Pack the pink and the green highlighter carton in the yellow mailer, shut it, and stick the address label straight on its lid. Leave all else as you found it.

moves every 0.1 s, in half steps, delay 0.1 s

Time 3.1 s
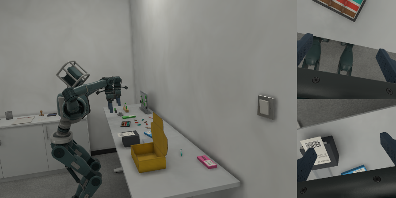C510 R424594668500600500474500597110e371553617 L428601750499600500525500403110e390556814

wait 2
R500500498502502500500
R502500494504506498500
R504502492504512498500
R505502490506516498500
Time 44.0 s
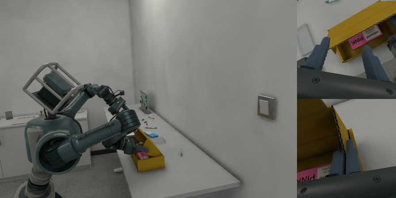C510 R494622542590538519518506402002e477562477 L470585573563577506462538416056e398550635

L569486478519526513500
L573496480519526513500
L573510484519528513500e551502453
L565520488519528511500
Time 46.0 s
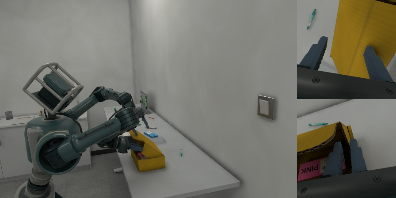C510 R485618540591537519519505402014e475559480 L487603561541591510412542477064e421554617

R488496497e491486509
hold
hold
hold
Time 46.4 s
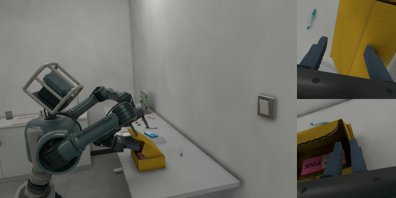C510 R482617540591537519519505402014e473555482 L487603561541591510412542477064e421554617

hold
hold
R502502502
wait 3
R500504498498498498512
R502510498496494494500
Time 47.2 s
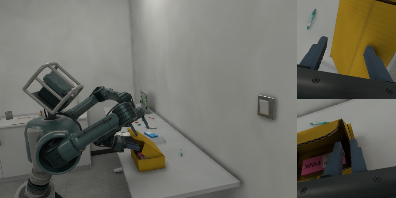C510 R482617540591537519518505402014e473555482 L487603561541591510412542477064e421554617

R510524499497490486500
R520534499497490478500
R534536504497492478500
R542532509499496482500
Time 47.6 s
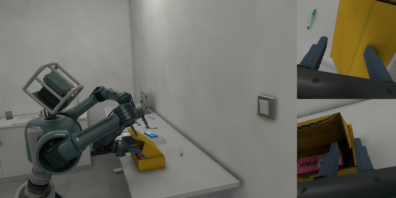C510 R484621539593528524524500403026e474558486 L487603561541591510412542477064e421554617

R536522508501498488500e503514514
R524512505e500504508
R512504503
R504502500502500500500
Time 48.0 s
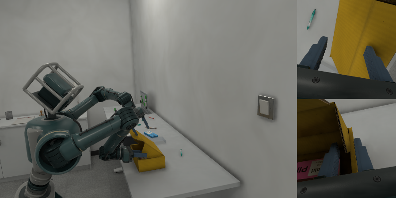C510 R492626541595519525526498404026e475562489 L487603561541591510412542477064e421554617

hold
R500500500500500500474
hold
hold
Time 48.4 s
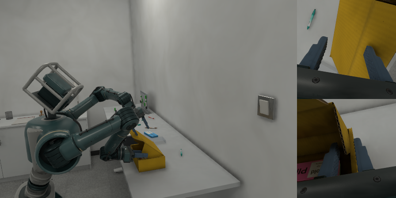C510 R492627541595519526526498404026e475562489 L487603561541591510412542477064e421554617

hold
hold
hold
hold
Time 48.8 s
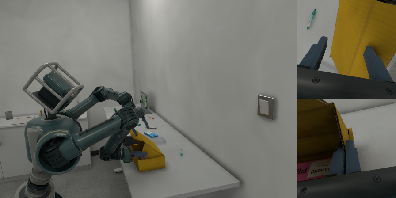C510 R492627541595519526526498404002e475562489 L487603561541591510412542477064e421554617

hold
L506494502
R502500500500500502500 L510484503
R502496502500502508500 L516470505
R504490502499504512500 L520460505
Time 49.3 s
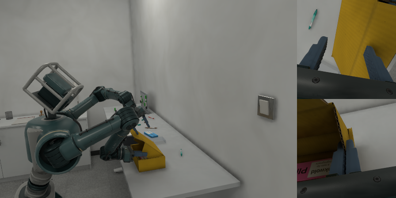C510 R492626541595520526526498404002e475562489 L488600561541591510412542477064e421554616

R506486502497504518500 L522460507500502500500
R506484502497504520500 L518466505
R504488500499502516500 L508478502
R502492500501502510500 L498492500
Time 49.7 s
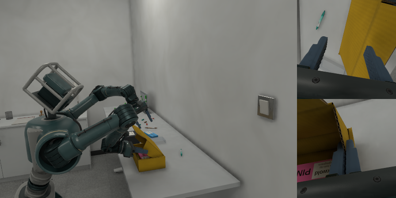C510 R493623542591533523524500403002e474557482 L492592562541591510412542478064e421552614

R502496500500502506500 L486508497
R502498502500500502500 L476520495
L476528495
L482534495
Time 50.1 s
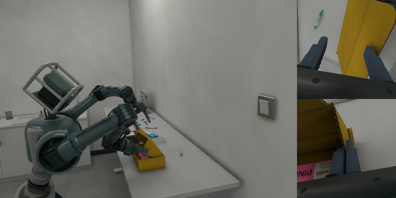C510 R493622542590537522524501403002e474556479 L489595561541591510412542478064e420552615

L488538495e500506506
L494538498
L498530500
L500522500
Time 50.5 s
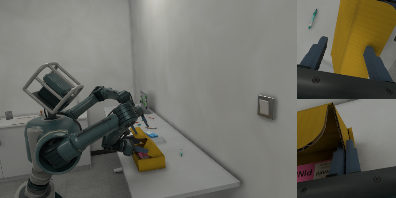C510 R494623542591536522524501403002e474556480 L487601561541591510412542478063e420553617

L500514500
hold
hold
R500498500500500502513
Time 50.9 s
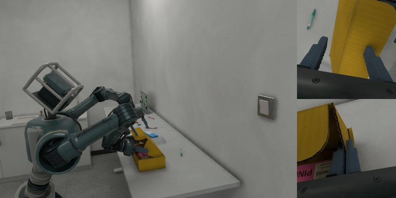C510 R494623542591536522524501403002e474556480 L487603561541591510412542478063e421554617

hold
hold
hold
hold
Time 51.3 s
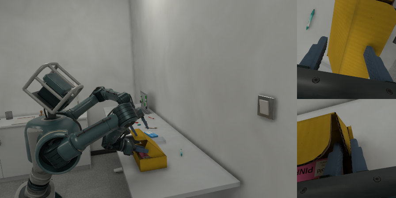C510 R493622542590537522524501403015e474556479 L486603561541591510412542478064e421554617

R498500498
R492498498
R480492495
R468486492e492486508
R461482490500502502500e489482509
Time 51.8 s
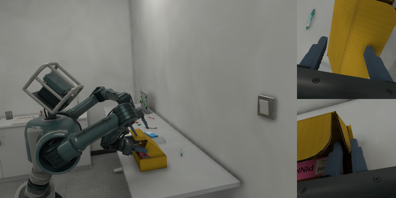C510 R491621541590537522524501403015e474556479 L486603561540591510412542478064e421554617

R457480489e489486511
R464484492e491490509
R478490495
hold
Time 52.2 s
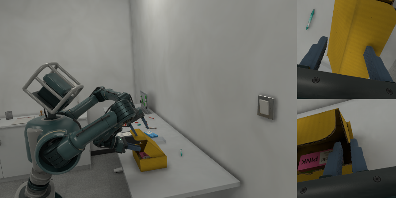C510 R483617539590538522523501403015e472552481 L486603561540591510412542478064e421554617

hold
R500500500
hold
R500500500502502500500
R502502492502504502500
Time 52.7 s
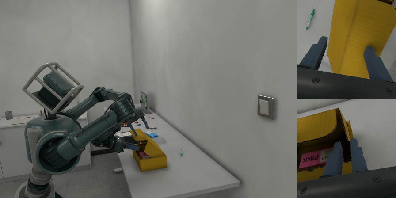C510 R481617539590538522523501403015e471552481 L487603561540591510412542478064e421554617

R503502480500508504500
R508504462499516510500
R515506449499522516540
R525506445499520522540
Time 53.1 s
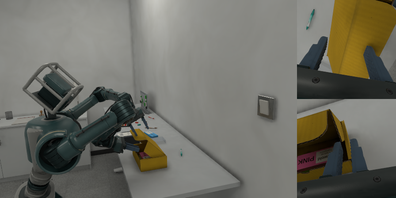C510 R482617534590541516516502401015e472553478 L487603561541591510412542478064e421554617

R533506452500514528540e497500412
R542508464500506532540
R547510477500498534536
R551510485500494534500
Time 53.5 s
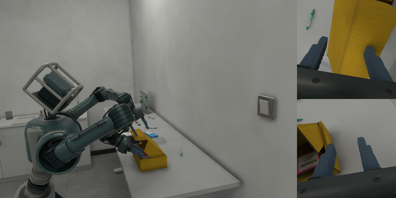C510 R489619524581558506505504400043e472553460 L487603561541591510412542478064e421555617

R553510491502492536500
R554510497502490536500
R556510503500488534500
R558512510500486532500
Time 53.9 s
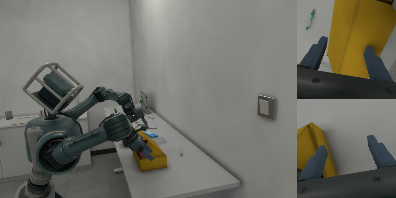C510 R500621522562578512509507401070e471559444 L487603561541591510412542478064e421555617

R557512511498486532500
R557514515498486534500
R557516521498486534500
R554520529498486534500
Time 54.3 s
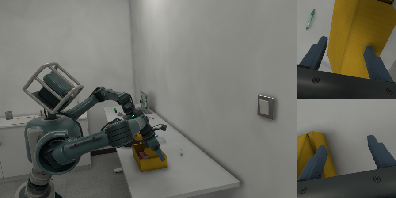C510 R513623525538591517517511402070e473563444 L487603561541591510412542478064e421554617

R548524539498486532500
R539530554498490530500
R528534568496492530500
R513536583497494524500
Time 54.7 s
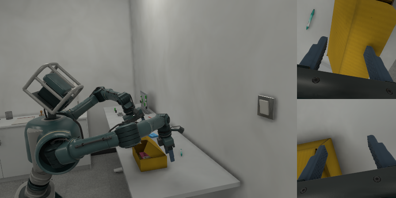C510 R523628534512598518524515404070e479570459 L487603561540591510412542478064e421554617

R498534592499498518500
R485526589499500512500 L504506500
R473518581 L506512502
R468510558500500500500 L510522503
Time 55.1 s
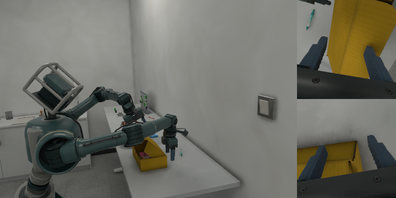C510 R523635553496598517524517405070e480578484 L487603561540591510412542478064e421555617

R470506534 L512530505502500498492
R475504517e498490502 L512540503
R482502505 L510548503500500498484
L504552500
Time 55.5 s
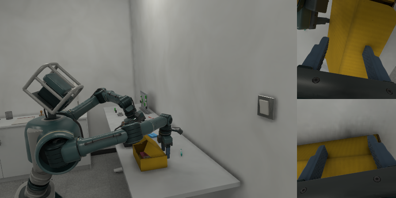C510 R518637562497599517524517404070e479578490 L488609561540591511412542478057e422557617

R492502500 L496554498e506516504
L492554498498500502500e506516504
L490552497498500506500
L490546497497500512500
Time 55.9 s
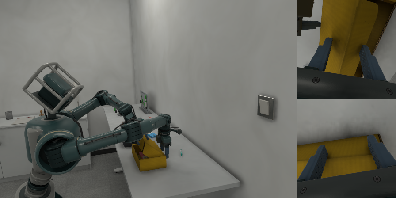C510 R516637562497599517524517404070e479577489 L487620561539591510411541478049e424561618

L488542497495500518500
L490532497495500522500
L490522499495500524520
L490514499495500524500
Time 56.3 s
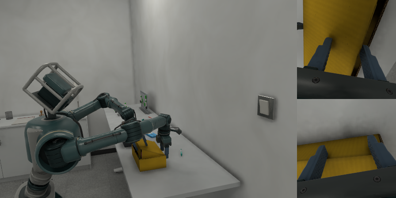C510 R516637562497598517524517404070e479577489 L484627560529595507407530477049e426565618

L490508497495500520500
L486510495495500516500
L484518495495500514500
L486526497497500510500
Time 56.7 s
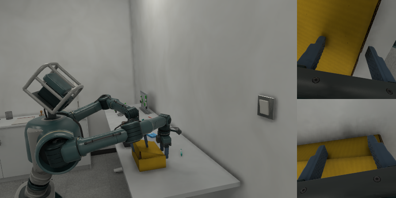C510 R516637562496598517524517404070e479577489 L482629560515599504404516476070e427568617

L488532497500500506500
L490528497500500504500
L492520498e502504498
L496512498e500498498
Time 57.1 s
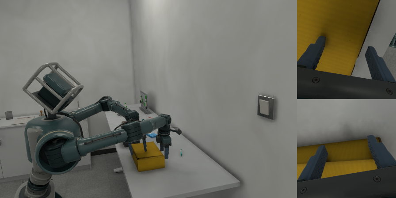C510 R516637562496599517524517404070e479577489 L480634559511599503404511476070e428571618

hold
hold
hold
R504490500 L498490500
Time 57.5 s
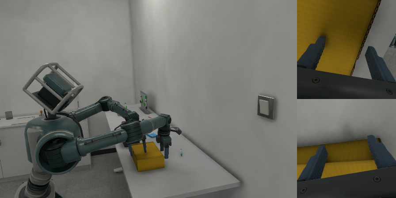C510 R516637562496599517524517404070e479577489 L479635559511599503404511476070e428570617

R508474498 L498474502500500500460
R514454495 L497454514500500496460
R523440487502502498460 L496446530500502492460
R528440470506506492460 L493454556503504482468
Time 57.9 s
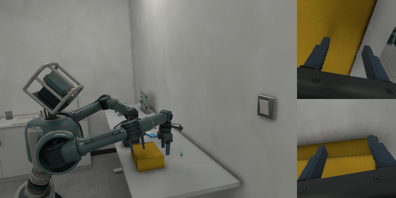C510 R518630561496598517524518405070e479576490 L479628561513599503404513476052e426568619

R531448450511510489460 L489468577505504476500e438482564
R534462430515512487460 L488482591506504470500e425492574
R535474418517514485460 L488494599506504468500e415506577
R535482412517514483460 L486500601506504468500
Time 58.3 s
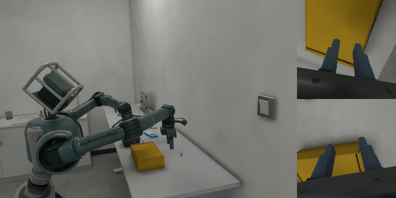C510 R525619548507596526518524405037e479569476 L477622579532595506408532480024e414565632

R533484412517514483500 L486498601508504468500
R529486416515514485500 L486496601508504466500
R524490427513512487500 L486496601506504468500
R519492447511508489500 L486496603506504468500
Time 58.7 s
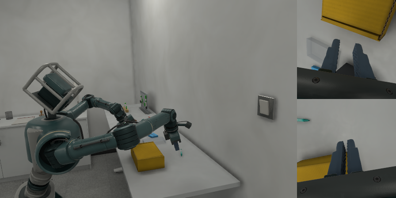C510 R532616530522591536512534407001e477569452 L474621601555583508418555485024e392571647

R514494467506506492500 L484498601508504468500e384540531
R507496486 L484498593508504470500
R502500496 L487494583506504472500
L490498562503502480500
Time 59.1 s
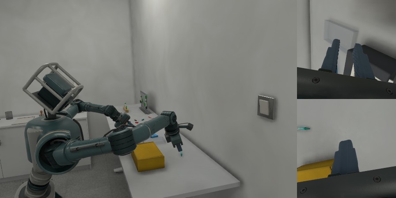C510 R534615524527588539510537408000e475570443 L471620622573568510433573491024e368580654

L494498538503502488500
L499500518
hold
hold
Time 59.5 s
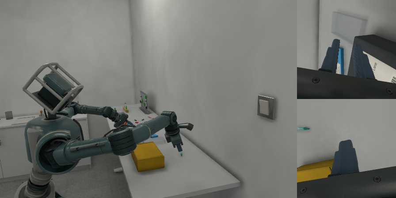C510 R535615523527588539510537408000e475570443 L470620630578562510439579493024e358585655

hold
B496501503
B484504512
L498498500 B469508523
B457511532
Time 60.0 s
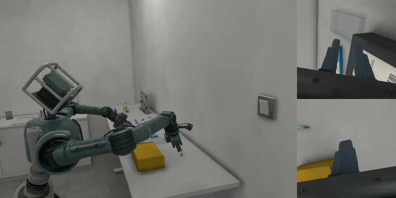C510 R533616525526588539511537408000e473570444 L466621631577562511438578492024e353585654

L496496500500500498500 B452511535
B457510531
L500500498 B469507523
B485503511
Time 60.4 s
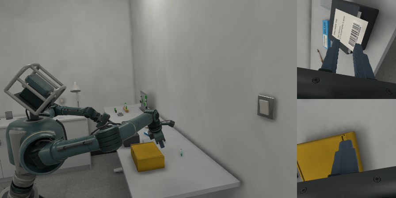C510 R510615538523588541520537409000e460570451 L434620636577561519440579486024e320585649

R504504500
hold
hold
hold
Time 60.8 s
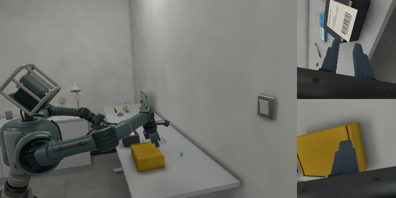C510 R507615540522588542522537410000e458570452 L429620637576562520440579485024e314585647

hold
hold
L506510498
L512522495
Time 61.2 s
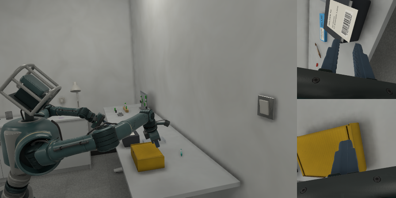C510 R507615540522588542522537410000e458570452 L429620637576562520440579485024e314585647

L520540493
L528550494
L532544496
L532530498
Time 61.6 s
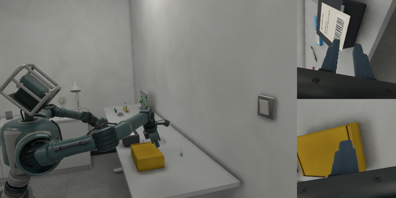C510 R507615540522588542522537410000e458570452 L434629635576562520440579485024e320585648

L534514502
L534502508
L531498510
L528494508
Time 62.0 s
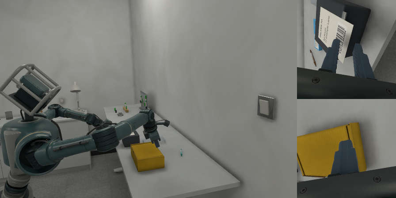C510 R507615540522588542522537410000e458570452 L441632636576562520440579485024e328586649

L518488503
L506482502
L500482500
L498486500
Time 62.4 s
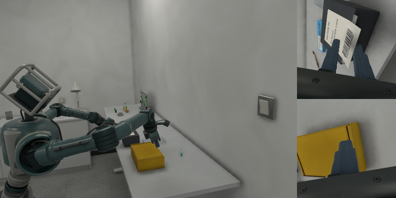C510 R507615540522588542522537410000e458570452 L445629637576562520440579485024e331584649

hold
hold
hold
L500500500500500500476
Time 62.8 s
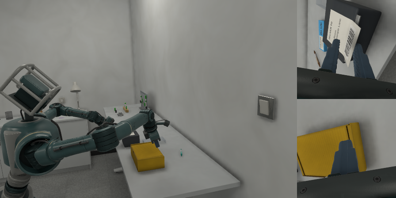C510 R507615540522588542522537410000e458570452 L444628637576562520440579485024e331584649

hold
hold
hold
hold
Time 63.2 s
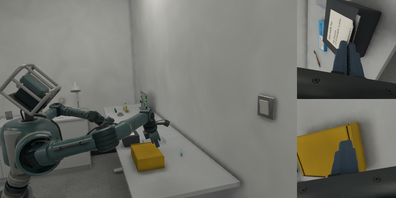C510 R507615540522588542522537410000e458570452 L444628637576562520440579484000e331584649

hold
hold
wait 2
L502502500
L504502500
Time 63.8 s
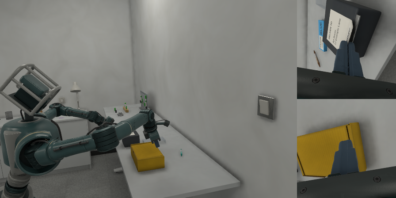C510 R507615540522588542522537410000e458570452 L444628637576562520440579484000e331584649

hold
hold
L504494500
L504490500
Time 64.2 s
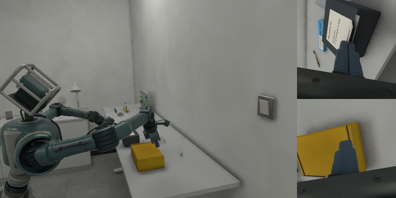C510 R507615540522588542522537410000e458570452 L444628637576562520440579484000e331584649

L504480500
L502476500e500484498
L500464500
L498454500
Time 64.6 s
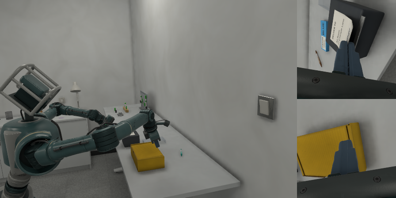C510 R507615540522588542522537410000e458570452 L445624637576562520440579485000e331582649

L500442494
L507436486500500498500
L518442467500500496500
L529454448500500496500
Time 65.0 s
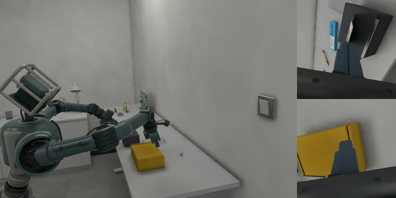C510 R507615540522588542522537410000e458570452 L445612636577561520441579485000e331578648

L542474428502500494500
L551490415502500492500e577478487
L554500409502502492500e583480481
L554502409502502492500e588486475
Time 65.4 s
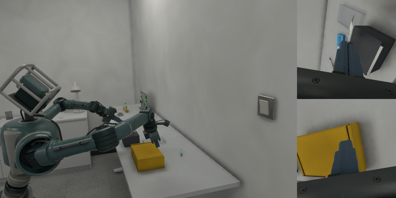C510 R507615540522588542522537410000e458570452 L454606621579557521444582486000e344573646

L556504409503500490500e590492469
L556504409503500490500e591492461
L553502411502502492500
L554500409502502492500
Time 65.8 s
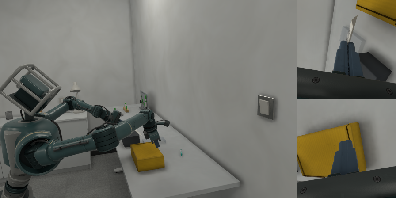C510 R507615540522588542522537410000e458570452 L466607601583552521450585487000e364571639

L554502409501500490500
L554502409501500490500
L551502417502502492500e570502436
L545500427502502492500e558500439
